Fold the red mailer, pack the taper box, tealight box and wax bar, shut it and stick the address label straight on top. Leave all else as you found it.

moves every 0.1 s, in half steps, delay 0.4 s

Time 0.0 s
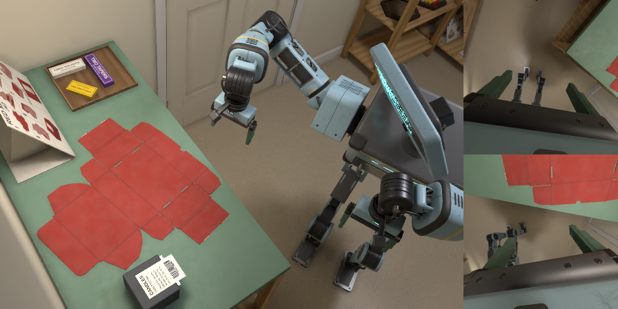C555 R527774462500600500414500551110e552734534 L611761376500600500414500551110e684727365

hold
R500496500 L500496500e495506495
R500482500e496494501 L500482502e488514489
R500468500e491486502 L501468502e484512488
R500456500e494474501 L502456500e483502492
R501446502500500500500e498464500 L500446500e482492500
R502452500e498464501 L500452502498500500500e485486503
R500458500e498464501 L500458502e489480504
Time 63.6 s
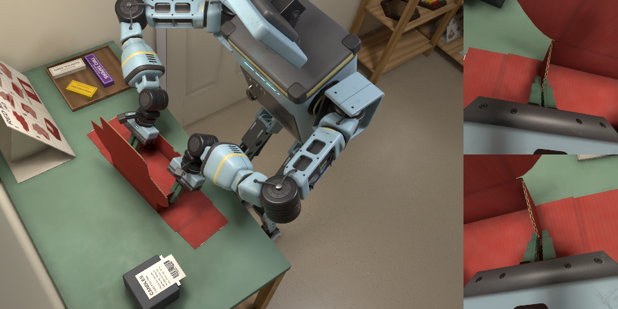C555 R449824473465587465429500571003e443751561 L485819429459583462430499572002e557753395

L504522502501500498524
hold
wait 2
L512496513
L529460531
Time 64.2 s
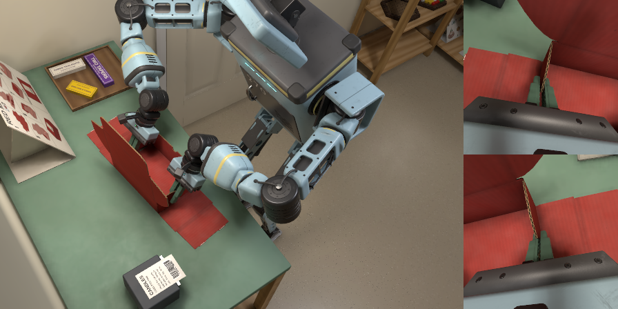C555 R449824473465587466430500571003e443751561 L485820429459583462430499572013e557753395

L536428530501500498487
L542426519504500496500
L547448492514500485500
L549474460526498471500
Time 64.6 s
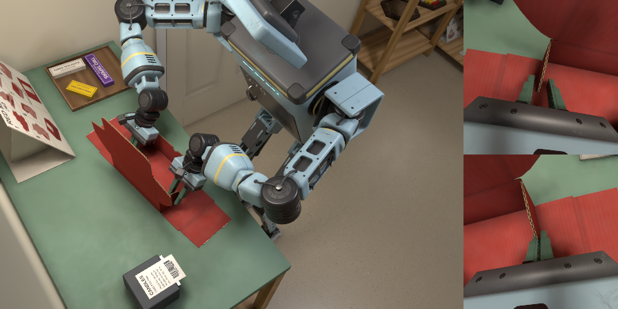C555 R449825472466587465428500570003e443751561 L487819431460584462431499572026e557753395

L551490439535498462500
L553500431539498459500
L551508430536498464500
L553520431529498470500
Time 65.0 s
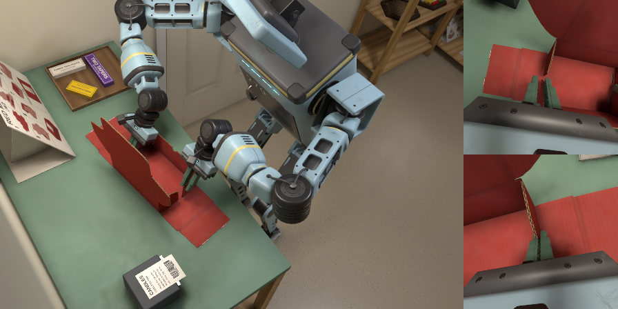C555 R448825472466587466429500571003e443751560 L497805432467589469431499572013e562745391

L556536434519500480500
L555552436509500491500
L550562440
L543564450e551518492
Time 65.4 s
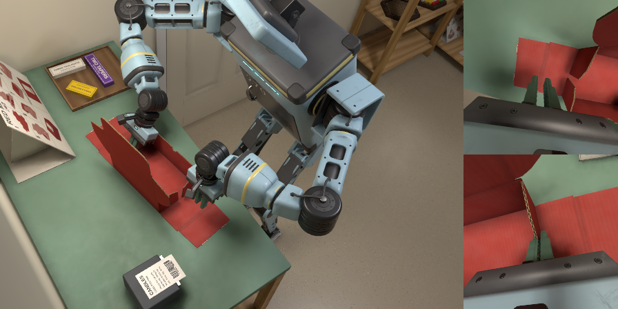C555 R448825472466587466429500571003e443751560 L511806415496600496430500571013e581745383

L530560468
L511550488
L498536499
L495524502
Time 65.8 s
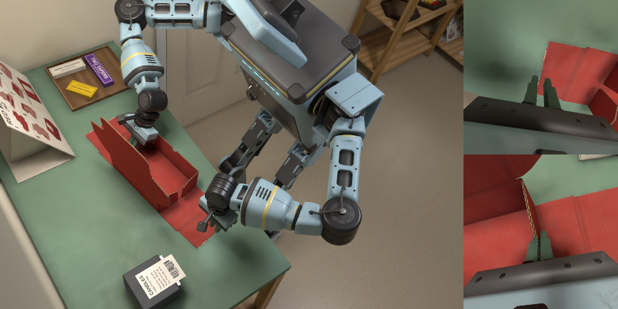C555 R448825472466587466429500571003e443751560 L521817404500600500430500571013e592750380

L497514501
hold
hold
L498508499501500498487
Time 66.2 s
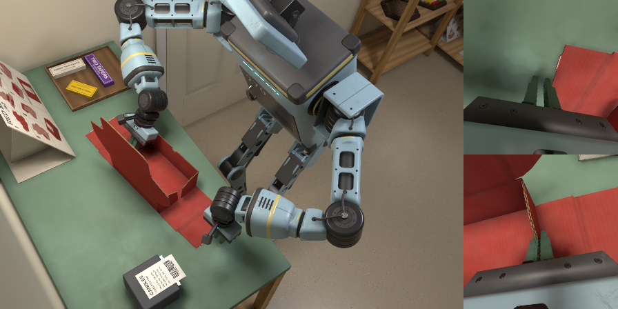C555 R448825472466587466430500571003e443751560 L524826401500600500430500571013e595754380

hold
hold
hold
L496508503
L491506509
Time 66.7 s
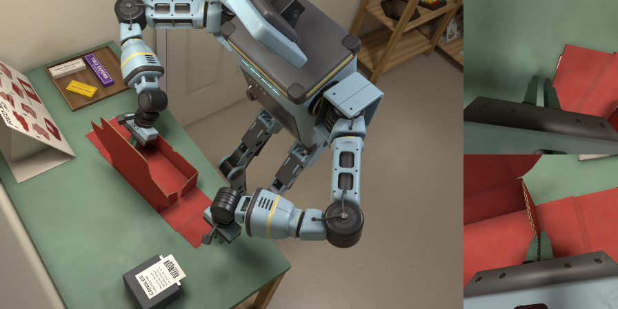C555 R448825472466587466430500571003e443751560 L523826401499600500430499571009e595754380

L485506517500498500500
L479504523
L483504520
L489504512
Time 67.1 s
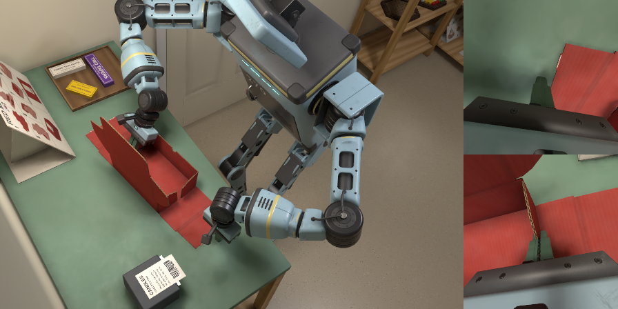C555 R448825472466587466430500571003e443751560 L523826401500600500429500571000e594754380

L492502507
L492498507
L491492509
L491484509
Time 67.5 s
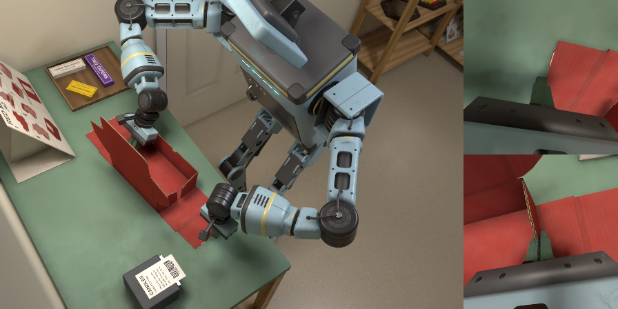C555 R448825472466588466430500571003e443751560 L521826404500600499429500570000e592754381

L490480511505500503500
R496518500 L487478512508500506500
L487478513515500514500
L484478514522500522500
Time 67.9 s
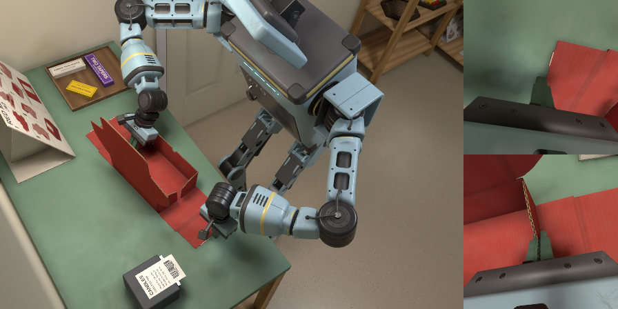C555 R448825472466588466429500571003e443751560 L521826404500600499429501570000e591754381

L482478518527502527500
L480478521528502528500
L477484524528500528500
L472494528530500529500e533512501
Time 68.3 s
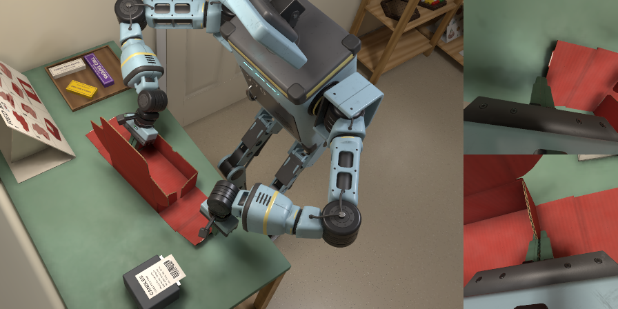C555 R448825472466588466429500571003e443751560 L520821405496600504429494570000e594753380

L471504530530500529500
L475512528528500528500
L479502519527500527500
L479484519526500524500
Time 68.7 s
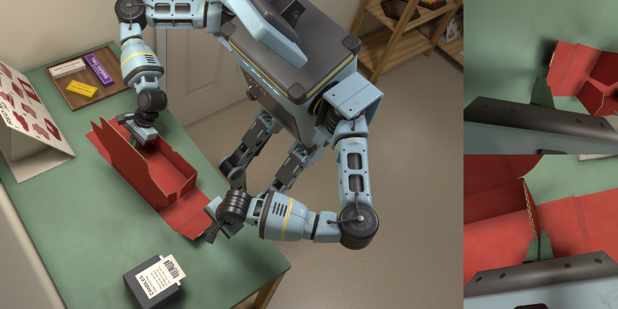C555 R448825472466588466429500571003e443751561 L518816407477595522432468567000e605754380

L478472518515500514500
L478470518500500500500
L472464524488500489500
L468460528479500480500
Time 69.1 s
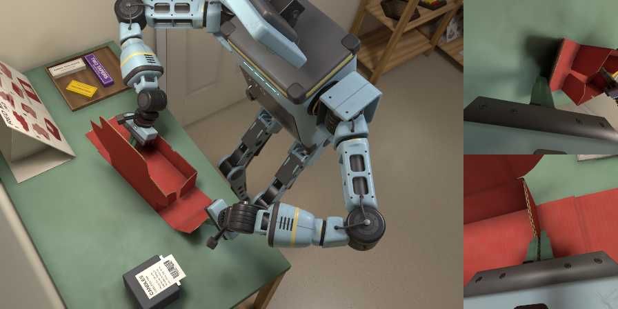C555 R448825472466588466429500571003e443751561 L513817412459582541442442558000e611759380

L468460528475500474520
L469462527473500473500e408454505
L468470528473500473540e404450512
L464476531474500476500
